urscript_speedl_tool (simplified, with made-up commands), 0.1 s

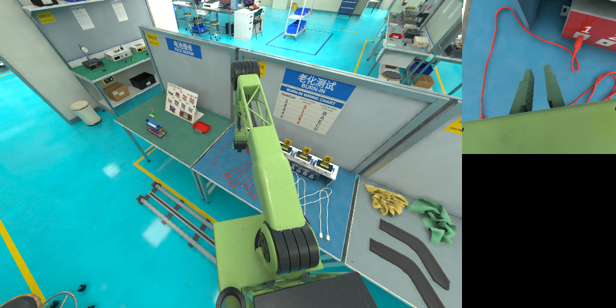R 72 1013 847, 3 86 50, 100 -1 -5, 21. Base. Head -10 52. Camera 1088, 0 79 62, 100 0 0

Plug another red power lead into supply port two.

speedl(in_tool([-0.032, -0.143, -0.011, 0.64, 0.00, -1.05]), a=5)
rq_move(204)
set_base([0.000, 0.000, 0.00])
set_head([0.00, 0.00])
